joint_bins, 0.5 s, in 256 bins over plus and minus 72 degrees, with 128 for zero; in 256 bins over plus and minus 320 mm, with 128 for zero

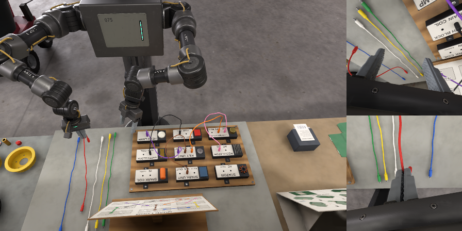R joints 98 28 -120 106 -63 -1 -27, 497 -226 179, 1 0 -100, 23 -97 0, 2. L joints 87 8 -105 113 -63 -29 145, 462 -15 191, 30 -29 -91, 70 71 0, 70. Torso joints 904. Base. Camera 1059 180 1032, -61 3 -79, 5 100 0

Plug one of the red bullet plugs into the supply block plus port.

152 132 135 138 117 149 115 0 107 114 118 94 149 122 103 162 128 128 128 128
